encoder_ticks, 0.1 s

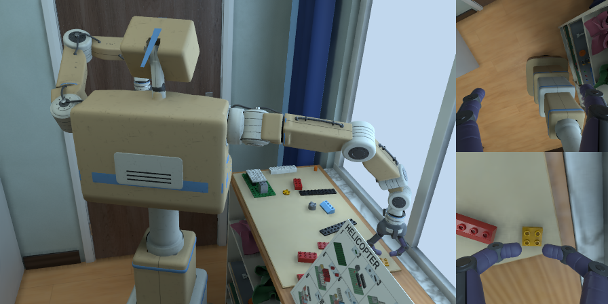R joints 58 94 -123 60 -29 29 161, 62 -743 909, -1 0 -100, 3 -100 0, 25, tips 0 -21 130, 0 20 131. L joints 121 19 -105 102 -80 27 -99, 374 166 1182, 0 0 -100, 0 -100 0, 126, tips 0 75 146, 0 -74 147. Torso joints 647. Base. Camera -1081 -328 1857, 88 10 -46, 13 -99 3
2706,3119,646,2727,1723,2379,3878,25,0,-21,130,0,20,131,3421,2268,854,3207,1140,2358,925,126,0,75,146,0,-74,147,647,0,0,2048

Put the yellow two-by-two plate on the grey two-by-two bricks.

2685,3091,603,2709,1795,2395,3930,25,0,-21,130,0,20,131,3421,2268,854,3207,1140,2358,924,126,0,75,146,0,-74,147,647,0,0,2048
